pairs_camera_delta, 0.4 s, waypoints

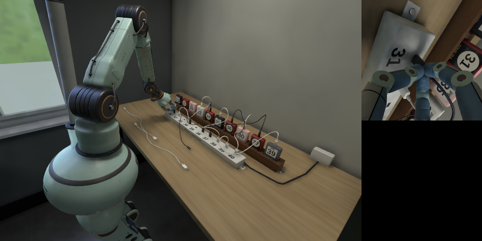R -53 -79 1160, 49 48 73, 65 -76 6, 0, tips 0 -5 146, 8 6 148, -7 6 147. Base. Camera 556, 3 -88 -48

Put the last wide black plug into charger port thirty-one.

position x=-2 y=+12 z=+5 rotation rx=-0.4 ry=-0.2 rz=+0.3 grip=-1 thumb thumb_x=+0 thumb_y=+4 thumb_z=-2 index index_x=-8 index_y=-6 index_z=-5 middle middle_x=+8 middle_y=-6 middle_z=-5
